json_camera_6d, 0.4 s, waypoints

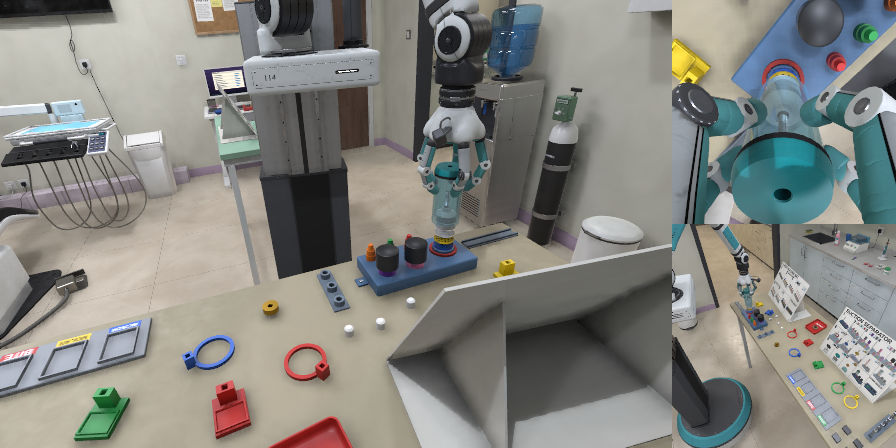R 220 -79 681, 7 87 49, -11 -48 87, 49, tips 0 -32 146, 30 -10 146, 19 26 146, -19 26 145, -31 -10 146. Base. Camera 1319, -7 -87 -48
{"arm": {"position": [0.220, -0.079, 0.681], "rotation": [-0.992, 0.113, -0.065, -0.111, -0.477, 0.872], "gripper": 0.049, "thumb": [0.000, -0.032, 0.146], "index": [0.030, -0.010, 0.146], "middle": [0.019, 0.026, 0.146], "ring": [-0.019, 0.026, 0.145], "little": [-0.031, -0.010, 0.146]}, "base": [0.000, 0.000, 0.000]}

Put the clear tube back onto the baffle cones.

{"arm": {"position": [0.222, -0.055, 0.695], "rotation": [-0.991, 0.114, -0.064, -0.111, -0.476, 0.873], "gripper": 0.034, "thumb": [0.000, -0.018, 0.140], "index": [0.010, -0.003, 0.136], "middle": [0.006, 0.011, 0.138], "ring": [-0.008, 0.009, 0.136], "little": [-0.011, -0.003, 0.137]}, "base": [0.000, 0.000, 0.000]}
